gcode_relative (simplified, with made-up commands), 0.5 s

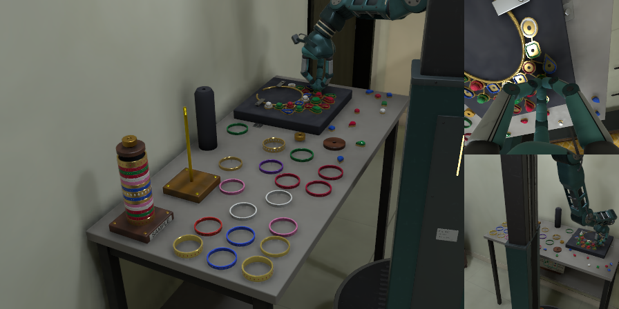R 273 368 57, 0 1 -100, 46 -89 0, 0, tips 0 -7 153, 7 4 154, -9 5 153. Base. Camera -1338 158 739, 83 25 -49, 26 -96 -5

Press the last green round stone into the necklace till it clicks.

G91 G1 X-1.1 Y-2.2 Z-9.5 A0.0 B0.0 C0.0 S0.0
M100 (thumb) 0.0 4.7 -1.7
M100 (index) -7.2 -4.1 -2.5
M100 (middle) 6.7 -3.9 -3.3
